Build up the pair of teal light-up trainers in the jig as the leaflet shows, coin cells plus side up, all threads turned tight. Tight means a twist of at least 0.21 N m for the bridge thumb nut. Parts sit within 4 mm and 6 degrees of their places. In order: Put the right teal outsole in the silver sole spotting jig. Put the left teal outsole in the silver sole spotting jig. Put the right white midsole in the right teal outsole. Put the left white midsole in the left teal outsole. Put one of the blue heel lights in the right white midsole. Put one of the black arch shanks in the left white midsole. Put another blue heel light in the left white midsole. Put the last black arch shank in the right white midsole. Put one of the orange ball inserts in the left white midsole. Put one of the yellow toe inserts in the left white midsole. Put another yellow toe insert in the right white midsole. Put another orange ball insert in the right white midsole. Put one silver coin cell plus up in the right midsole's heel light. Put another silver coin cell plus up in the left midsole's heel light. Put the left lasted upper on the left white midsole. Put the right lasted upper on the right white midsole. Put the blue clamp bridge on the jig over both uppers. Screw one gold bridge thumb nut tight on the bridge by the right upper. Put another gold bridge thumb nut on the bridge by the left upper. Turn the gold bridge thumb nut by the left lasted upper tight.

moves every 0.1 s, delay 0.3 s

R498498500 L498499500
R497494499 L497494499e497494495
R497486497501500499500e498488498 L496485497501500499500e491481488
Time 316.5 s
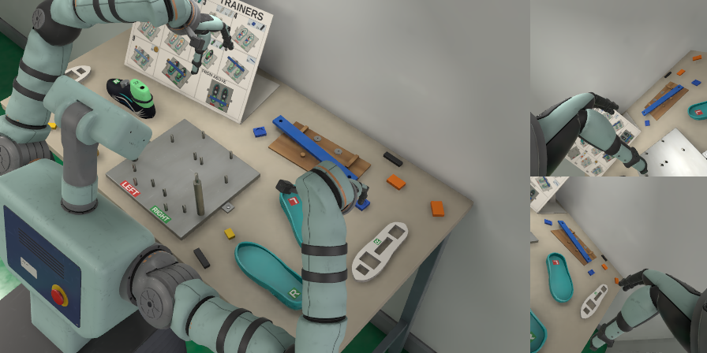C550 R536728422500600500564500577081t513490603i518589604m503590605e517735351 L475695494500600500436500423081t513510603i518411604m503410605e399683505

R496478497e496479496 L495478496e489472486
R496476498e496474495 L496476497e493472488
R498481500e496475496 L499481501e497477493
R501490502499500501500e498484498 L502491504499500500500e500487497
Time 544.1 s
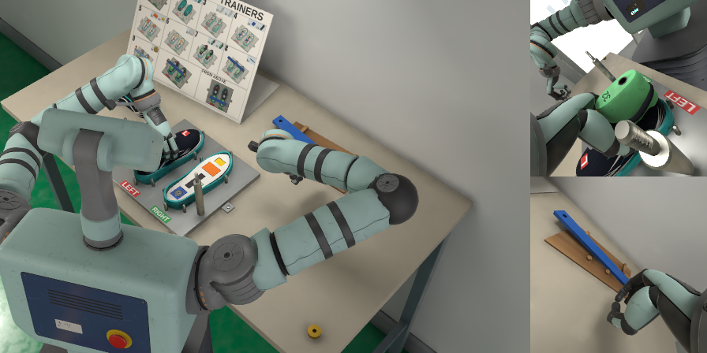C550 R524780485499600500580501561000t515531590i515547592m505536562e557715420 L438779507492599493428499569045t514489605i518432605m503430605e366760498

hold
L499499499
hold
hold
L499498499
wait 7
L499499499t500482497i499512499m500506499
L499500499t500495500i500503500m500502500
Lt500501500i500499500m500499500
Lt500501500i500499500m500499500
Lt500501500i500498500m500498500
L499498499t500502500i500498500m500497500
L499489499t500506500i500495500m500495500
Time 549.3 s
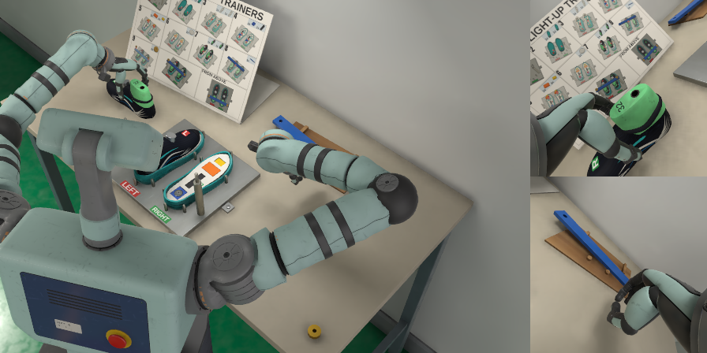C550 R524780485499600500580501561000t515531590i515547592m505536562e557715420 L414785567509599491428500431063t513499605i518423605m504423605e352755496

hold
hold
L500498499
Lt500498500i500502500m500503500
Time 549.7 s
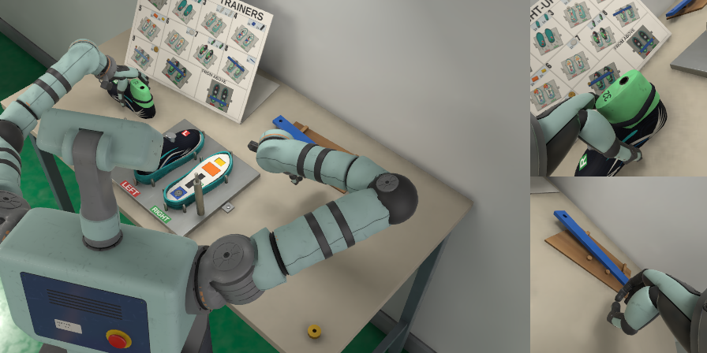C550 R524780485500600500580501561000t515531590i515547592m505536562e557715420 L414789567509599491428500431063t513499605i518423605m504423605e352757495

Lt500496500i500505500m500505500
hold
Lt500496500i500505500m500505500
Lt500496500i500505500m500505500
Li500505500m500505500
Lt500496500i500505500m500501500
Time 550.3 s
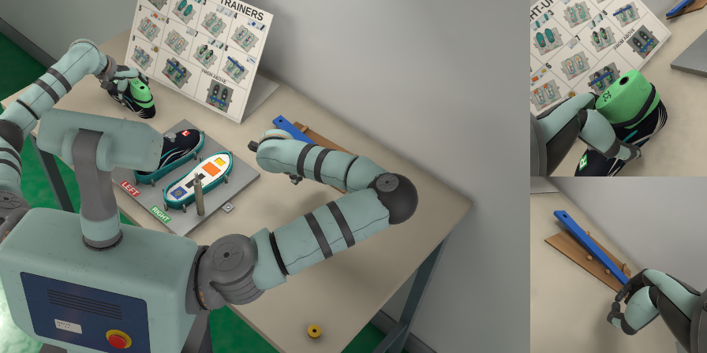C550 R524780485500600500580501561000t515531590i515547592m505536562e557715420 L414789567509599491428500431055t513495605i518428605m504428605e352757495

Lt500496500i500505500m500499500
Lt500497500i500502500m500502500
Lt501487499i500508499m500506499
Lt501478497i500514498m500509498
Lt501476496i499516497m500509498
Lt501475495i499518497m500511498
Lt501475495
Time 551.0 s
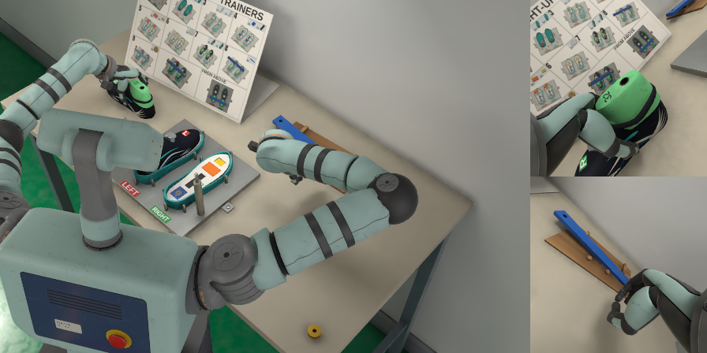C550 R524780485499600500580501561000t515531590i515547592m505536562e557715420 L414789567509599491428500431045t513490605i517433605m504432605e352757495

L499497499
L499489499
L499478498
L500464496
L500452493500502500500
L500448485500504500500
L499448477500506500500
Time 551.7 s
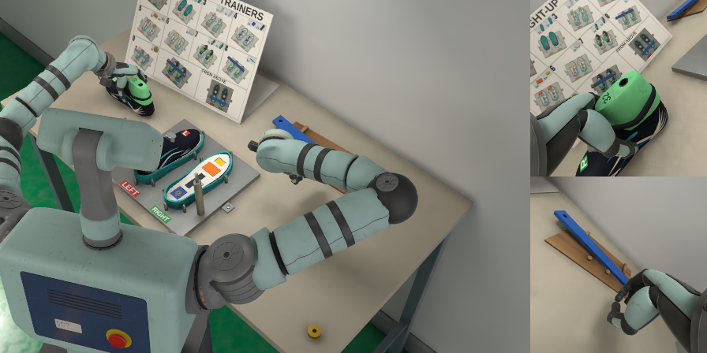C550 R524780485500600500580501561000t515531590i515547592m505536562e557715420 L414783567509599491428500431045t512491605i517434605m504433606e351753496

L498452468500509500500
L498458460499512500500
L498465455499514500500
L497470451499515500500
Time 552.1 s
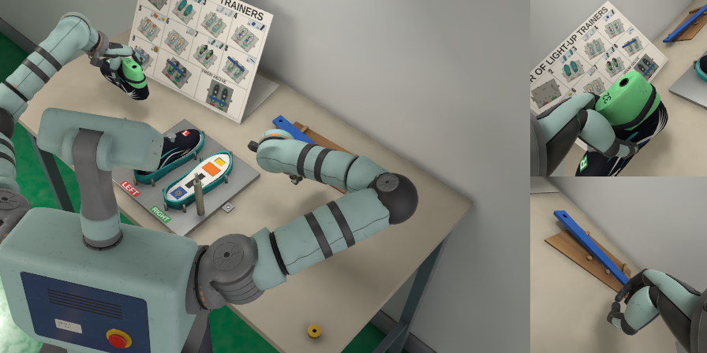C550 R524780485499600500580501561000t515531590i515547592m505536562e557715420 L414762559508599491423500436045t512491605i517434605m503433606e347743496

L497472449499515500500
L498473449499516500500
L498473449499516500500
L497473448498516500500
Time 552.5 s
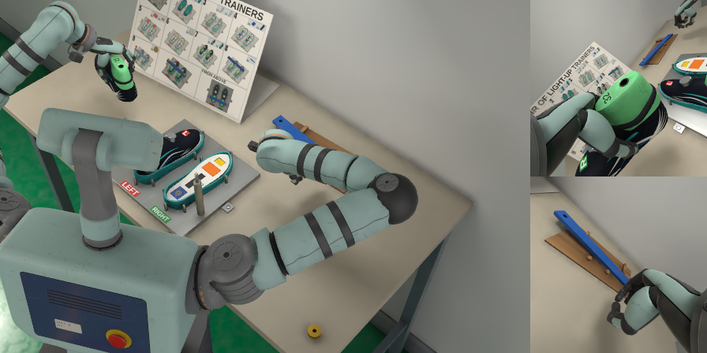C550 R524780485499600500580501561000t515531590i515547592m505536562e557715420 L412748539506599490411500454045t512491605i517434605m503433606e338737492

L497475448498516500500
L498481449499515500500
L498500457499513500500
L498517469498510500500
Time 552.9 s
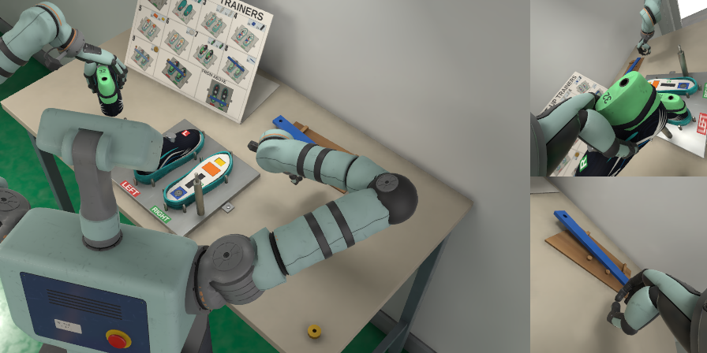C550 R524780485499600500580501561000t515531590i515547592m505536562e557715420 L411737517503599489403500476045t512491605i517434605m503433606e332731487

L499521483
L500517493499502500500
L500508497
L500501498
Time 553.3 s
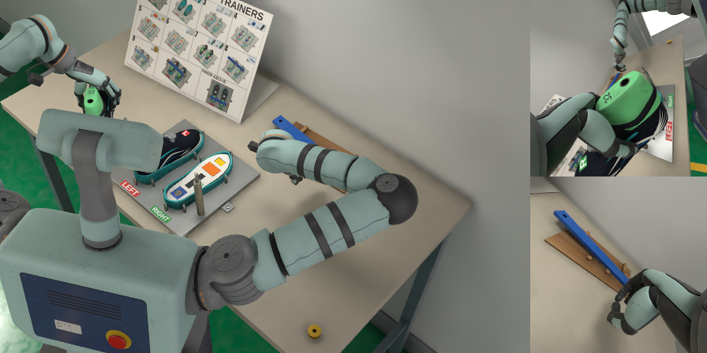C550 R524780485499600500580501561000t515531590i515547592m505536562e557715420 L410740500501599488400500492045t512491605i517434605m503433606e327733484

hold
hold
hold
B499502494
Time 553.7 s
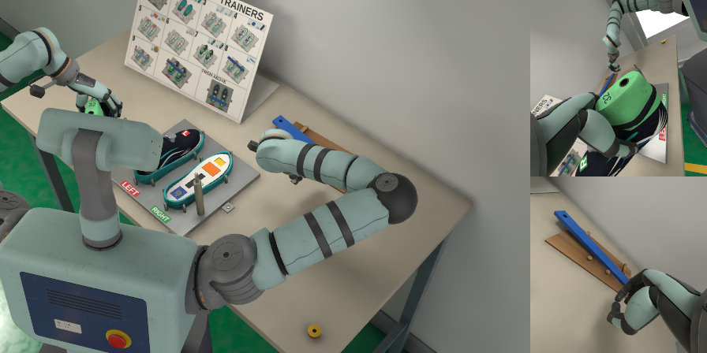C550 R524780485500600500580501561000t515531590i515547592m505536562e557715420 L410744500501599488400500493045t512491605i517434605m503433606e326735484

Lt503474495 B498505484
B497509474
B496513464
B495516454
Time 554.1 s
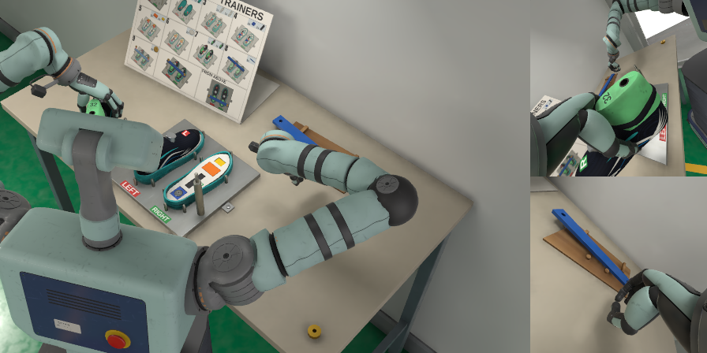C550 R525780483499600500581501559000t515531590i515547592m505536562e556715417 L412744500500599488400500496045t512491605i517434605m503433606e327735486

B495519445
B494522437
B493524432
L499497499 B493525427
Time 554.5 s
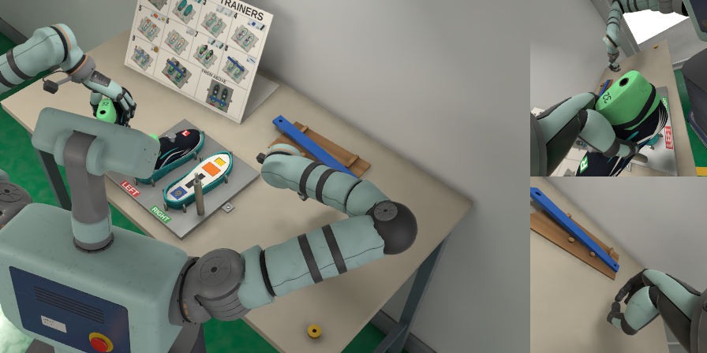C550 R530780468499600500588501547000t515531590i515547592m505536562e552715398 L420744500499599488400500510045t513491605i517434605m503433606e335735498

B493526424
B493527423
B493527423
B493526425
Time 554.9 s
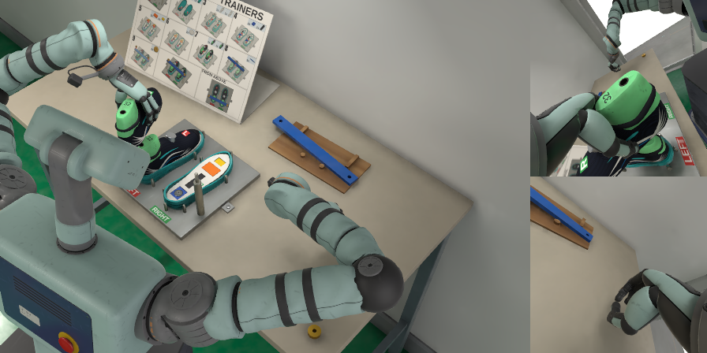C550 R534780443499600500596501526000t515531590i515547592m505536562e540715370 L434744499496599488405500531045t513491605i517434605m503433606e350735516

B493525429
B493523434
Lt501474495m500509498 B494521440
B495519448
